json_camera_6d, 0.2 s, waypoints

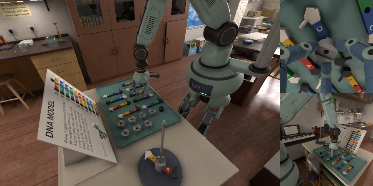R 15 1 793, 5 80 60, -55 52 -66, 32, tips 0 -23 147, 21 12 146, -21 12 147. Base. Camera 520, -5 -80 -60
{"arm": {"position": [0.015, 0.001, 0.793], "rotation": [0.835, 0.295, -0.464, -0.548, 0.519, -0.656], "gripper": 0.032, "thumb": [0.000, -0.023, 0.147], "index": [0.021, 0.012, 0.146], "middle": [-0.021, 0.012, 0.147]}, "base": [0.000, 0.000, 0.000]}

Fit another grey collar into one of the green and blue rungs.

{"arm": {"position": [0.018, 0.007, 0.794], "rotation": [0.840, 0.290, -0.459, -0.541, 0.522, -0.660], "gripper": 0.016, "thumb": [0.000, -0.020, 0.146], "index": [0.018, 0.010, 0.145], "middle": [-0.017, 0.009, 0.145]}, "base": [0.000, 0.000, 0.000]}
